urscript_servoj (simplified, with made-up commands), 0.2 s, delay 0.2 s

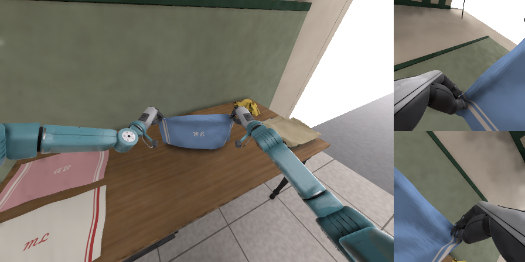R joints 39 26 -29 93 4 -26 33, 680 -174 1028, 74 20 -64, 62 17 77, 0, tips 12 47 123, 22 49 125, 5 56 126. L joints 100 40 -124 93 149 46 -46, 679 177 1026, 74 -20 -64, -62 16 -77, 0, tips 15 -39 125, 22 -51 126, 5 -47 125. Torso joints 322. Base. Head 0 40. Camera 148 0 1388, 77 0 -64, 0 -100 0
right: servoj([0.6812, 0.4615, -0.5138, 1.6313, 0.0655, -0.4582, 0.5710])
right: rq_move(255)
right: set_thumb([0.012, 0.047, 0.123])
right: set_index([0.022, 0.049, 0.125])
right: set_middle([0.005, 0.056, 0.126])
left: servoj([1.7402, 0.7004, -2.1626, 1.6316, 2.6043, 0.7962, -0.8101])
left: rq_move(255)
left: set_thumb([0.015, -0.039, 0.125])
left: set_index([0.022, -0.051, 0.126])
left: set_middle([0.005, -0.047, 0.125])
set_torso([0.322])
set_base([0.000, 0.000, 0.0000])
set_head([-0.0013, 0.6970])

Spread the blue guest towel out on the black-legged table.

right: servoj([0.5381, 0.4729, -0.4717, 1.7406, 0.0004, -0.4615, 0.5845])
right: set_thumb([0.020, 0.080, 0.104])
right: set_index([0.018, 0.023, 0.111])
right: set_middle([0.005, 0.043, 0.119])
left: servoj([1.6594, 0.7635, -2.1336, 1.7406, 2.5495, 0.8673, -0.8564])
left: set_thumb([0.021, -0.079, 0.102])
left: set_index([0.018, -0.023, 0.111])
left: set_middle([0.005, -0.035, 0.117])
